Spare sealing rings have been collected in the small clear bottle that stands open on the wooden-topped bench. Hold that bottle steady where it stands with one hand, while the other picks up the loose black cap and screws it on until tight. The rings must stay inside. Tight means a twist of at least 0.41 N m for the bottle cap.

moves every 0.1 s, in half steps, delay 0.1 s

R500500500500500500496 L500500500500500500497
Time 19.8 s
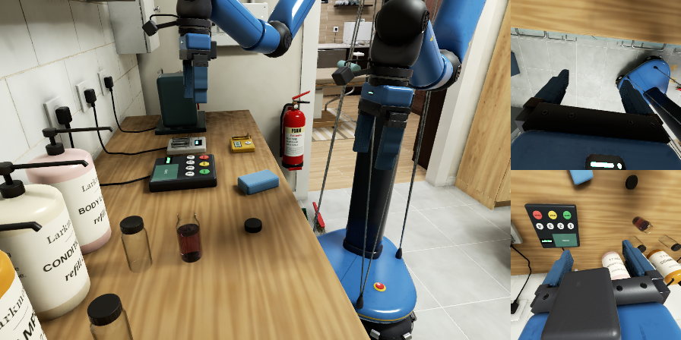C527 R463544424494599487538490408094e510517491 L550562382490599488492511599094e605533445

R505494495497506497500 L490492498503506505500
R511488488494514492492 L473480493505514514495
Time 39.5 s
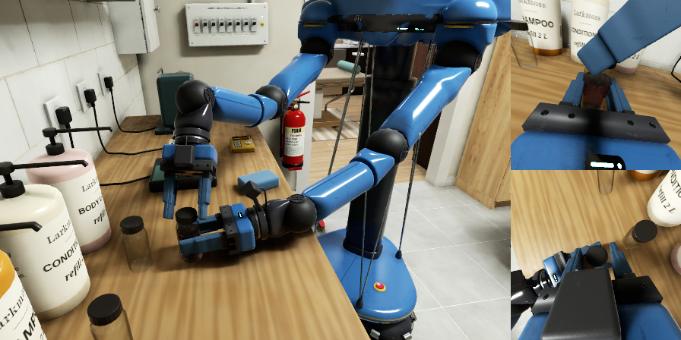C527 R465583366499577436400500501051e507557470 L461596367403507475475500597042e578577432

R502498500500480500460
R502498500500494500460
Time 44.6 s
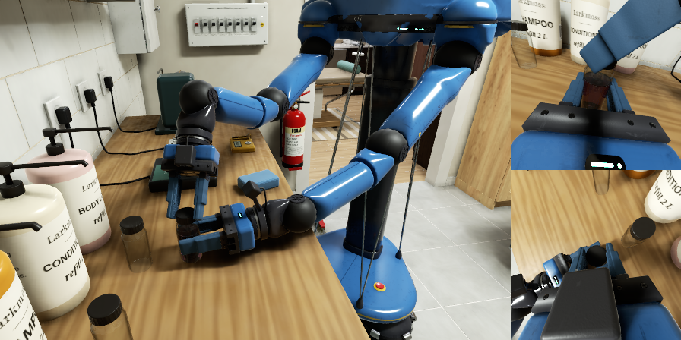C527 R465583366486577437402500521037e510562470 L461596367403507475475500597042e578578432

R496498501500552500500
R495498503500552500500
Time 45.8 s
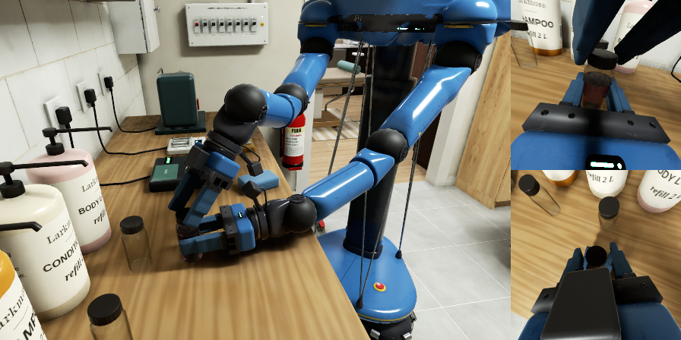C527 R463583367450577460438500578051e520555463 L461596367403507475475500597042e578577432

R502500499500486500500
R500500498500472500500
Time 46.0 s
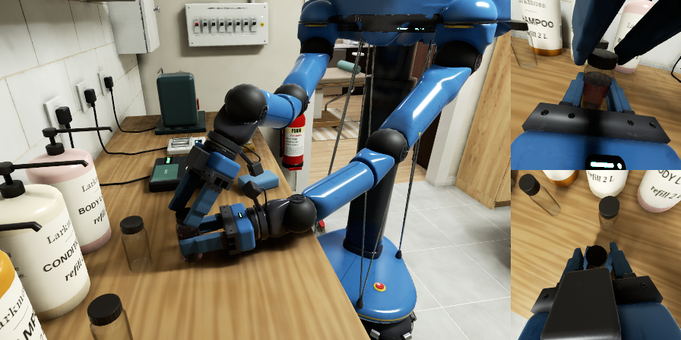C527 R464583367451577459436500577051e520557464 L461596367403507475475500597042e578577432

R500500498500454500500
R505500497500440500500
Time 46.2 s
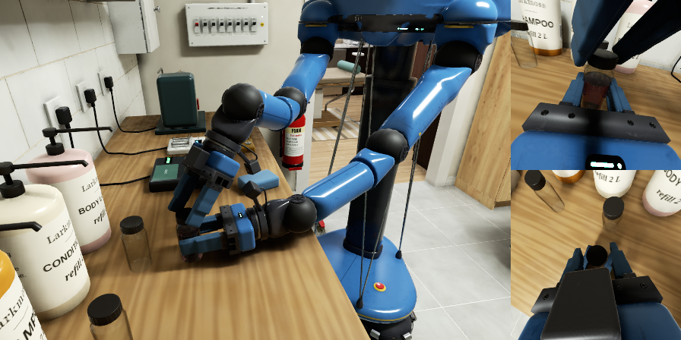C527 R464583366457577453426500568051e517560466 L461596367403507475475500597042e578577432

R504500499498436500500
R505500497498436500500
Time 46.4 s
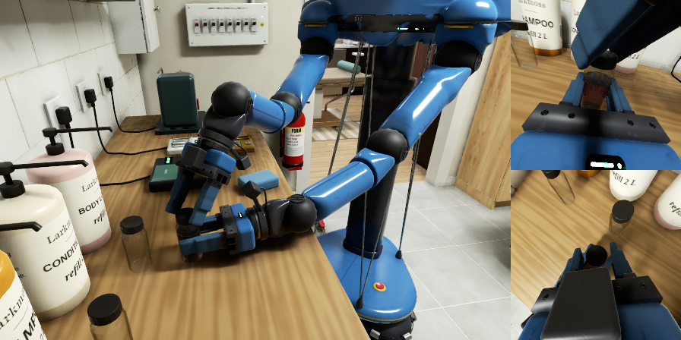C527 R465583366469577444412500548051e514563469 L461596367403507475475500597042e578577432

R505500497500434500500
R504498499500436498500
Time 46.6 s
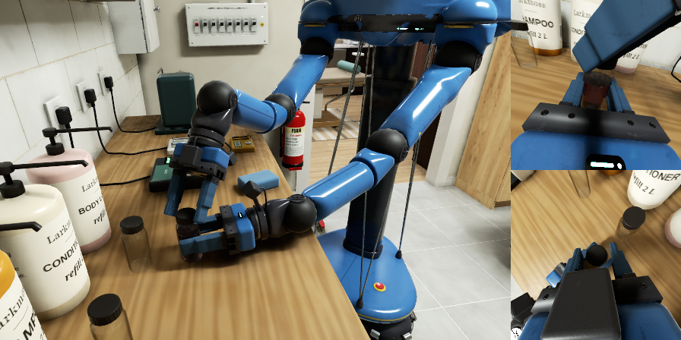C527 R465583366484577438403500525051e509560470 L461596367403507475475500597042e578577432

R504498501500450498500
R504498501500464500460
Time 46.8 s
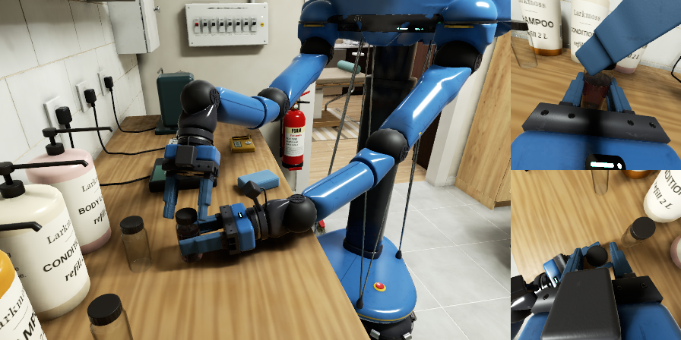C527 R465583366499577436400500502051e505554470 L461596367403507475475500597042e578577432

R502498500500480500460
R500498502500494500460
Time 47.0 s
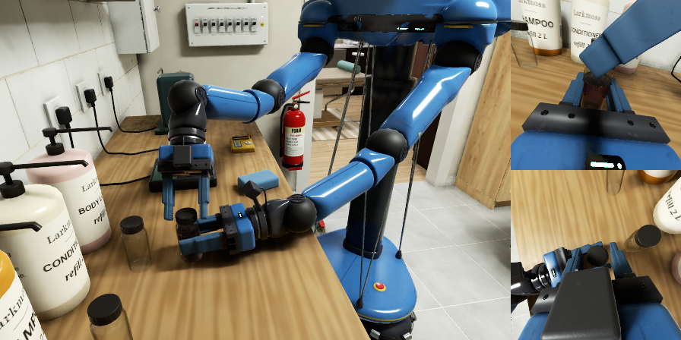C527 R466583366505577436400500492051e504552470 L461596367403507475475500597042e578577432

R500500500500500500500
R500500500500502500460
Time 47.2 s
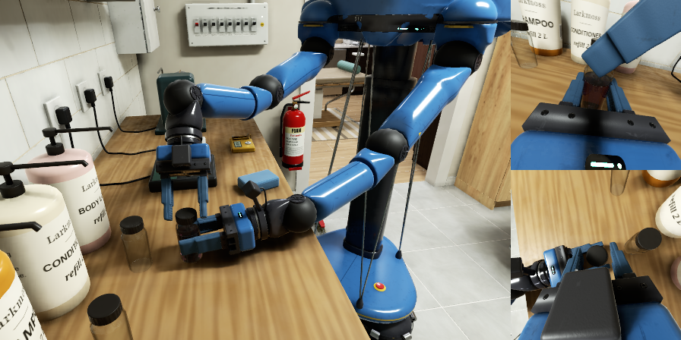C527 R466583366507577436401500490042e503550470 L461596367403507475475500597042e578577432

R502498500500500500462
R500500500500502500500
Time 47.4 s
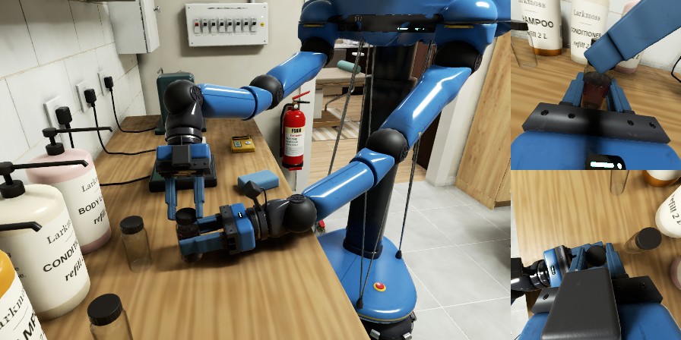C527 R466583366506577436400500490037e504551470 L461596367403507475475500597042e578577432

R500500500500514500500
R498500500500526500500
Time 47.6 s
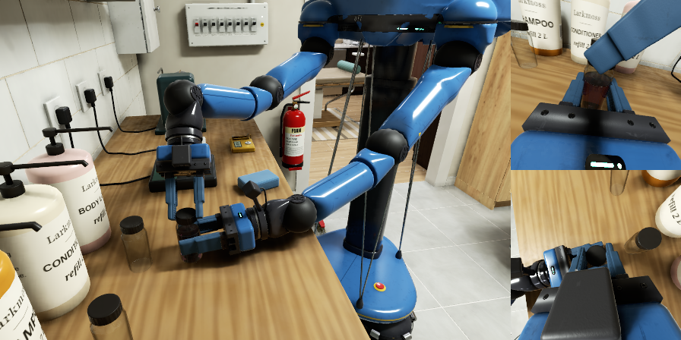C527 R466583366506577436400500491037e504551470 L461596367403507475475500597042e578577432

R498500500500542500500
R496500501500554500500
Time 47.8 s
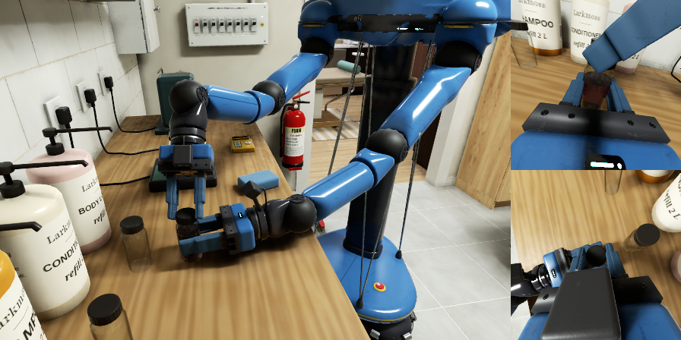C527 R465583366497577436400500504037e507558470 L461596367403507475475500597042e578577432

R496500501500556500500
R496500501500556500500
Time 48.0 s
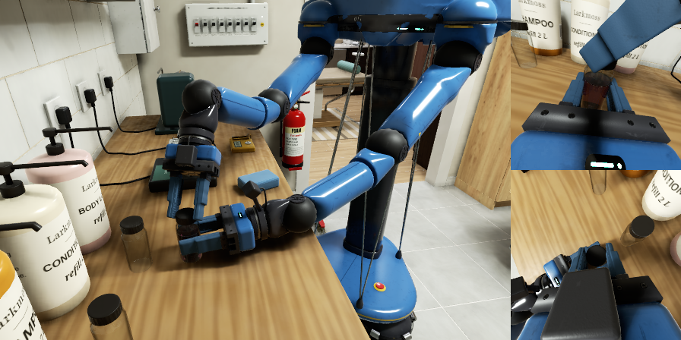C527 R465583366487577437402500520037e509561470 L461596367403507476475500597042e578577432

R496500501498550500500
R496500501498540500500
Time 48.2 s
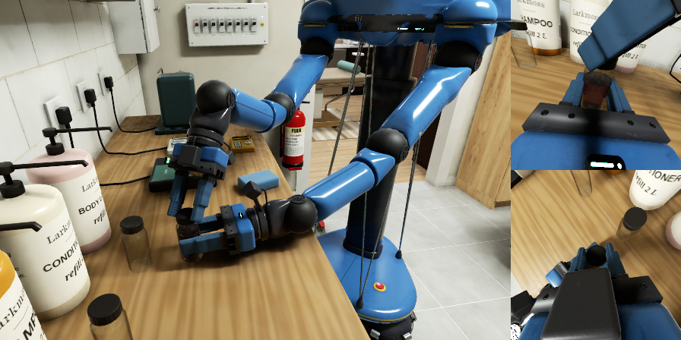C527 R465583366472577442410500543037e514563468 L461596367403507477477500597043e578577432

R498500501500530500500
R498500501500520500500
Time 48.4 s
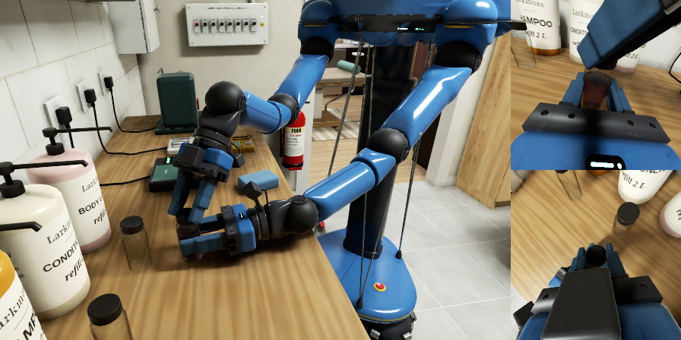C527 R464583366467577445414500552037e515562468 L462596367403507477477500597043e578577432

R498500501500512500500
hold
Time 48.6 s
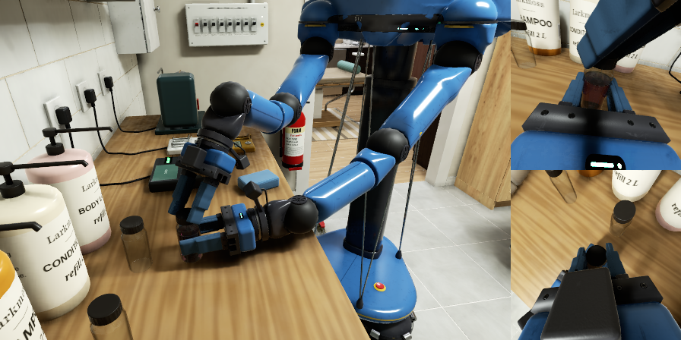C527 R464583366463577448418500558037e516562467 L461596367403507477477500597043e578577432

R500500500
hold
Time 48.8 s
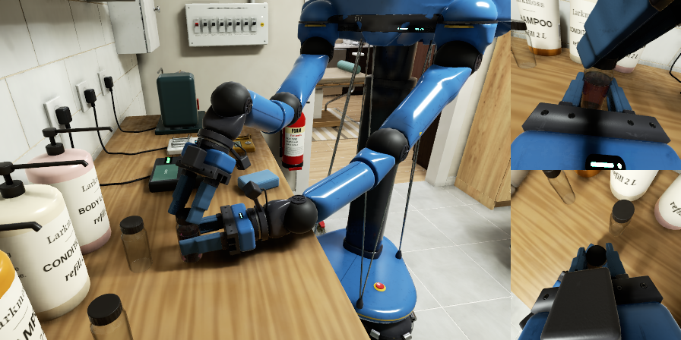C527 R464583366463577448419500558037e516562467 L461596367403507477477500597043e578577432

R500500500500504500516 L498500500500496500516
hold
hold
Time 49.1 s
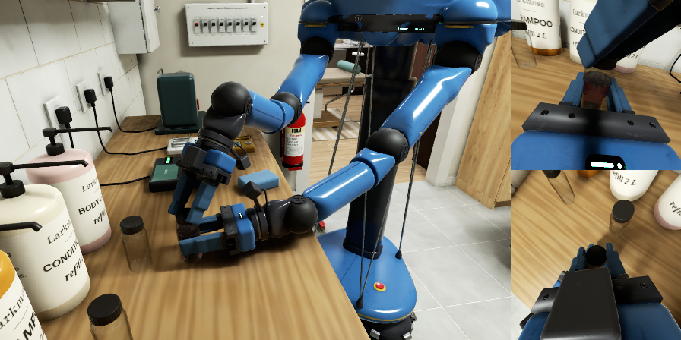C527 R464583366462577448419500559046e516561467 L461596367403507476476500597043e578577432

hold
hold
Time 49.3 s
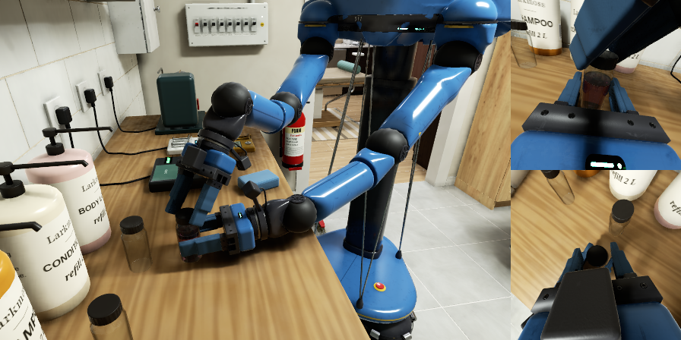C527 R464583366462577448419500559053e517561467 L461596367403507476475500597058e578577432

hold
R502496500500500500507 L504498501500500500507
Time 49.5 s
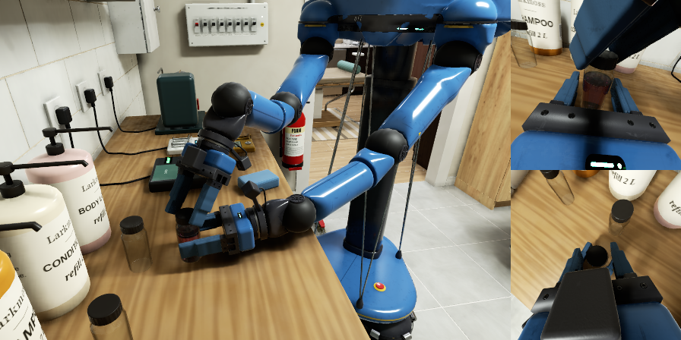C527 R464583366462577449420500560053e517561467 L461596367403507475475500597059e578577432

R505492505 L510496502
R508484510500500500508 L521496505501500496508
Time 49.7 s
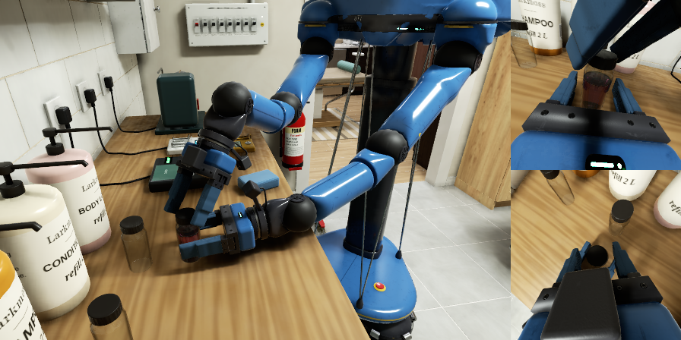C527 R464583366462577449420500560060e517561467 L461596367403507475475500597066e578578433

R512474518 L538490512502500492500
R518464525500500500507 L554484514502500492507
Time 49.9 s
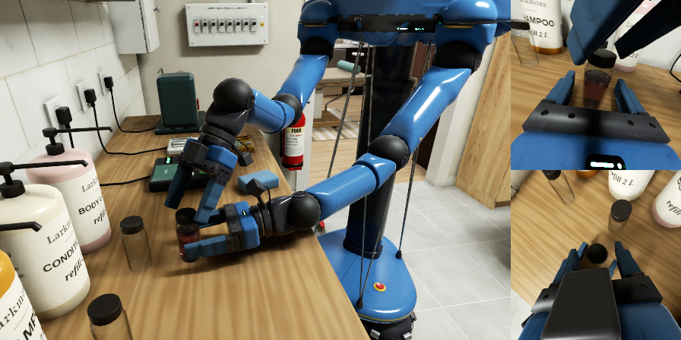C527 R466580368462577449420500560068e517563467 L466595368404510475475500597074e583586435

R522458528 L562480516502500490500
R522454528500500500508 L564476516503500488508
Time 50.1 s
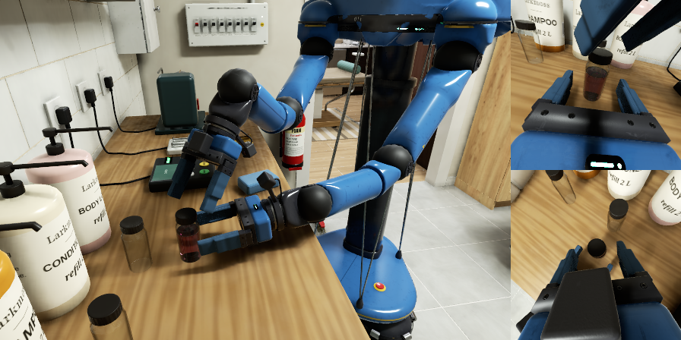C527 R468575371462577448420500559075e518566468 L473593370404514475475500597081e588593438

R520456528 L560472515503500488500
R516460525500500500507 L552472513502500490505
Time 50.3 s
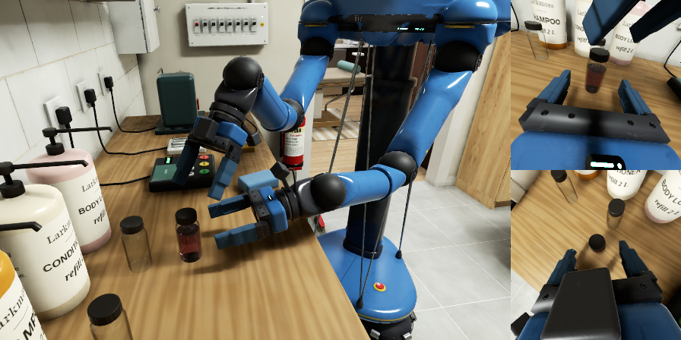C527 R470572374462577448420500559083e518566468 L478590371405518475475500597089e590595439

R512470518 L537478509501500494500
R508482510 L521486505501500496500
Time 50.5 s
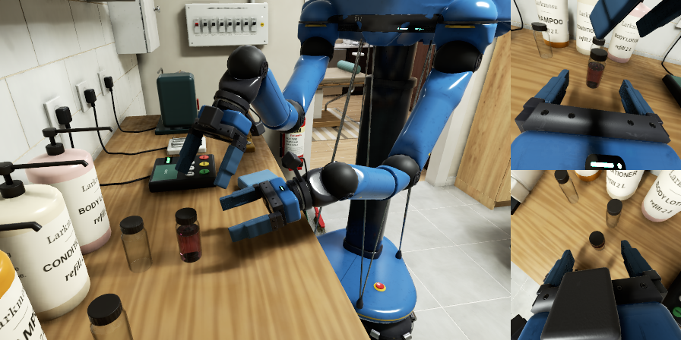C527 R472567377462577448420500559090e519567468 L484587373406521475474500597094e594599441

R503490505 L510492502
hold
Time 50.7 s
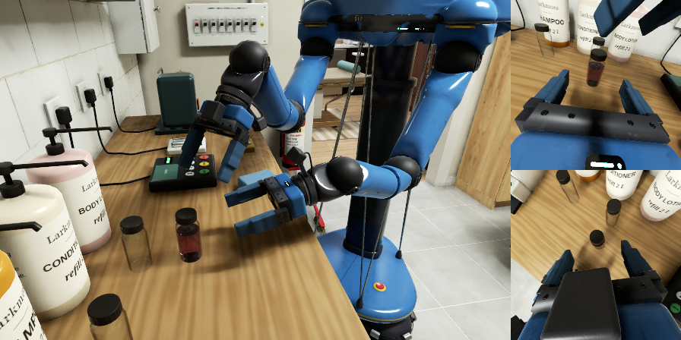C527 R472566377462577448420500559090e519567468 L486586373406522475474500597094e595600441

L500500502
hold
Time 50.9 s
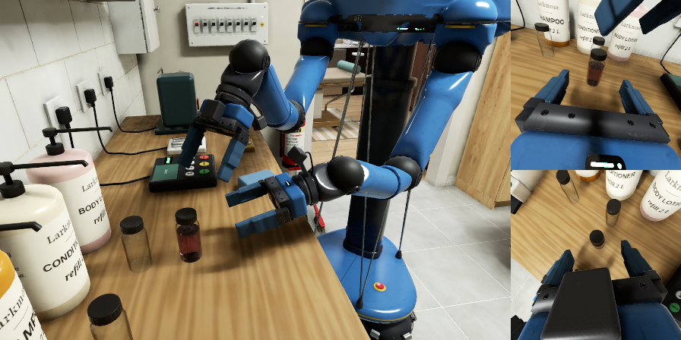C527 R472566377462577448420500559090e519567468 L486586373406522475474500597094e595600441

hold
hold
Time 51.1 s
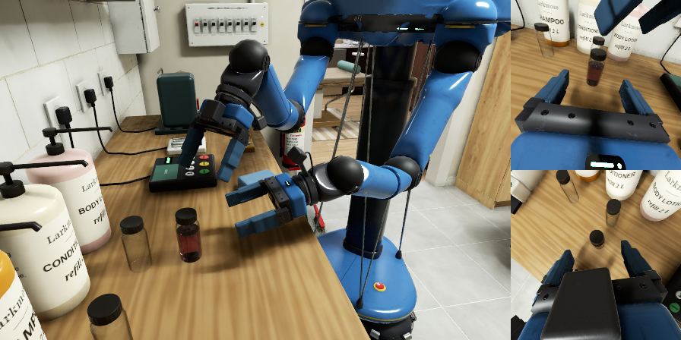C527 R472566377462577448420500559090e519567468 L485586373406522475474500597094e595600441

hold
L500498502
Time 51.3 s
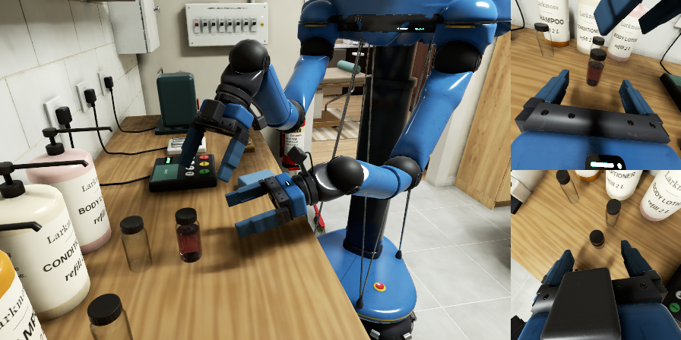C527 R472566377462577448420500559090e519567468 L485586373406522475474500597094e595600441

hold
